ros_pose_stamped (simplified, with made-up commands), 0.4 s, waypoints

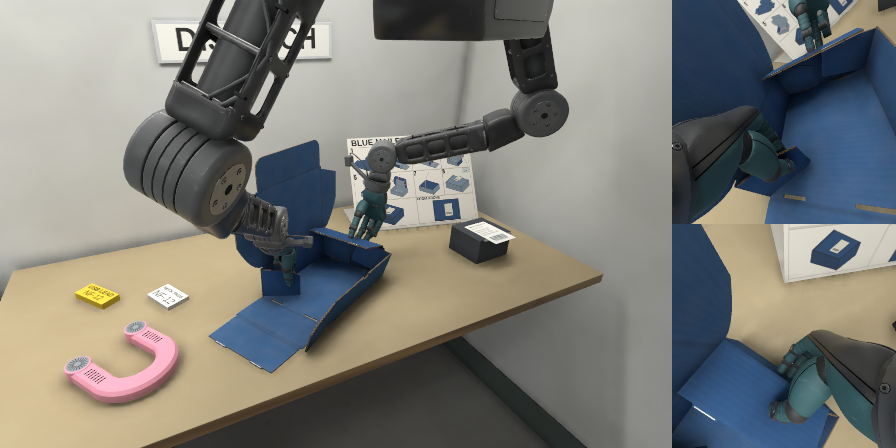R 268 -126 90, 4 69 -72, 11 -72 -68, 43, tips 15 17 123, 24 73 125, 6 75 125, -10 40 66. L 315 78 50, 1 0 -100, -53 85 -1, 0, tips 17 -41 124, 17 -52 125, 6 -45 63, -10 -43 56. Base. Camera -262 647 577, 55 -72 -43, -79 -61 0
right_pose: {position: {x: 0.2678, y: -0.1258, z: 0.0900}, orientation: {x: -0.928, y: -0.041, z: -0.039, w: 0.369}}
right_gripper: {position: 0.0425}
right_thumb: {thumb_x: 0.0152, thumb_y: 0.0166, thumb_z: 0.1235}
right_index: {index_x: 0.0237, index_y: 0.0735, index_z: 0.1254}
right_middle: {middle_x: 0.0057, middle_y: 0.0748, middle_z: 0.1251}
right_ring: {ring_x: -0.0100, ring_y: 0.0400, ring_z: 0.0657}
left_pose: {position: {x: 0.3154, y: 0.0779, z: 0.0501}, orientation: {x: -0.275, y: 0.962, z: -0.002, w: 0.007}}
left_gripper: {position: 0.0000}
left_thumb: {thumb_x: 0.0173, thumb_y: -0.0408, thumb_z: 0.1238}
left_index: {index_x: 0.0168, index_y: -0.0524, index_z: 0.1246}
left_middle: {middle_x: 0.0064, middle_y: -0.0448, middle_z: 0.0627}
left_ring: {ring_x: -0.0100, ring_y: -0.0433, ring_z: 0.0557}
base: {forward: 0.0000, left: 0.0000, turn_left: 0.000}

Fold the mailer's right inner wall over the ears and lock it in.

right_pose: {position: {x: 0.2658, y: -0.1198, z: 0.0856}, orientation: {x: -0.969, y: -0.038, z: -0.043, w: 0.242}}
right_thumb: {thumb_x: 0.0151, thumb_y: 0.0172, thumb_z: 0.1244}
right_index: {index_x: 0.0236, index_y: 0.0747, index_z: 0.1254}
right_middle: {middle_x: 0.0067, middle_y: 0.0748, middle_z: 0.1251}
right_ring: {ring_x: -0.0100, ring_y: 0.0400, ring_z: 0.0658}
left_pose: {position: {x: 0.3116, y: 0.0828, z: 0.0388}, orientation: {x: -0.274, y: 0.962, z: 0.006, w: 0.005}}
left_gripper: {position: 0.0001}
left_thumb: {thumb_x: 0.0175, thumb_y: -0.0616, thumb_z: 0.1149}
left_index: {index_x: 0.0203, index_y: -0.0329, index_z: 0.1154}
left_middle: {middle_x: 0.0064, middle_y: -0.0448, middle_z: 0.0626}
left_ring: {ring_x: -0.0100, ring_y: -0.0434, ring_z: 0.0557}
base: {forward: 0.0000, left: -0.0001, turn_left: 0.000}
